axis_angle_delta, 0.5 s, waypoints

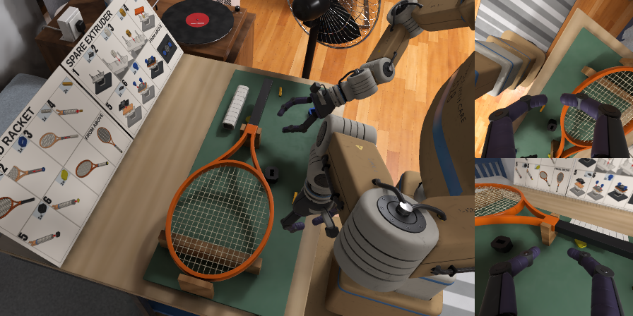R 456 -110 89, 78 38 -50, 44 -90 0, 45, tips 0 -31 146, 0 30 147. L 329 248 179, 0 0 -100, 82 57 0, 18, tips 0 18 130, 0 -17 130. Base. Camera 366 660 975, 17 -55 -82, -96 -30 0

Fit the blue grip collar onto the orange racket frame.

right position: 4.0 -3.6 -5.0; rotation: 0.03 -0.15 -0.99 23.1; gripper: 4.4
left position: 0.0 0.1 0.0; gripper: 1.8; thumb: 0.0 0.0 0.0; index: 0.0 -0.1 0.0
base: 0.0 0.0 0.0
